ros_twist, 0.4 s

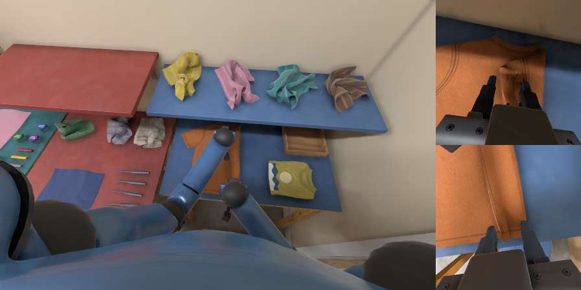R 343 -23 850, 37 1 -93, 1 -100 0, 41. L 605 26 853, 60 0 -80, 1 -100 0, 40. Base. Camera 98 7 1601, 51 6 -86, 11 -99 0

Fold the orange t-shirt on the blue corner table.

right_twist: {linear: {x: 0.000, y: -0.025, z: 0.027}, angular: {x: 0.01, y: -0.08, z: 0.14}}
right_gripper: {position: 0.041}
left_twist: {linear: {x: -0.099, y: 0.087, z: 0.028}, angular: {x: 0.01, y: 0.11, z: 0.00}}
left_gripper: {position: 0.037}
cmd_vel: {linear: {x: 0.000, y: 0.000}, angular: {z: 0.000}}
